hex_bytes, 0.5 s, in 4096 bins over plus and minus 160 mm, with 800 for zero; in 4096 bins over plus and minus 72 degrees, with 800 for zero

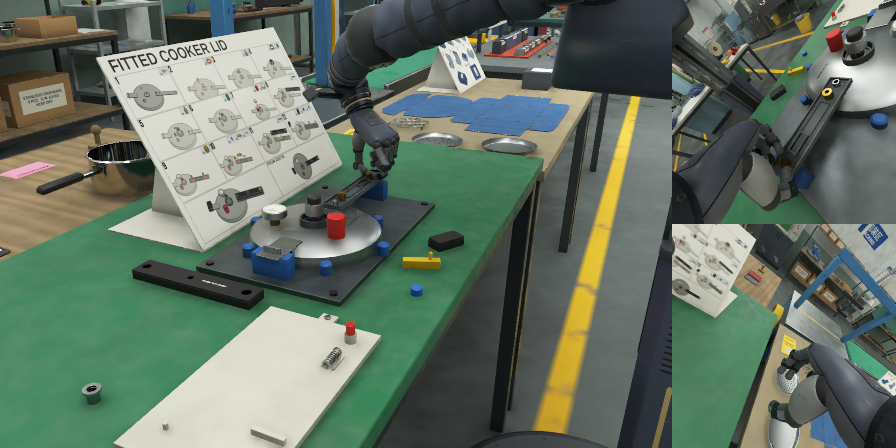R 375 145 1499, 0 100 0, -82 0 58, 40, tips 15 19 124, 24 75 125, 6 74 125, -10 40 66, -21 39 60. L 67 404 1174, 0 100 0, -60 0 80, 11, tips 18 -29 107, 17 -65 108, 6 -44 72, -10 -40 63, -21 -39 57. Camera 457, 0 39 92, 100 1 0

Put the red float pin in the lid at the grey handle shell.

8008008008008008009388008008008008008008008008008008008008008008007EB81671280080080FE4B8008008008008008008008048118007FE8127FB7FC80F
